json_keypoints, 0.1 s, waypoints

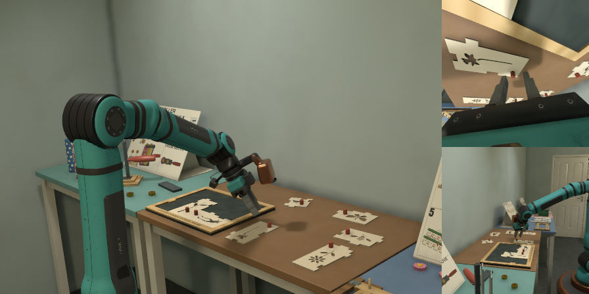R 585 235 839, 37 -29 -89, 62 78 0, 33. Camera -192 -1254 1466, 40 88 -24, 90 -43 -7
{"arm": {"points": [541.3, 269.3, 945.0, 568.9, 214.2, 838.7, 601.5, 255.3, 838.8]}}

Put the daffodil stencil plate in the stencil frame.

{"arm": {"points": [556.2, 256.0, 943.1, 578.5, 197.7, 837.3, 615.2, 235.2, 837.4]}}
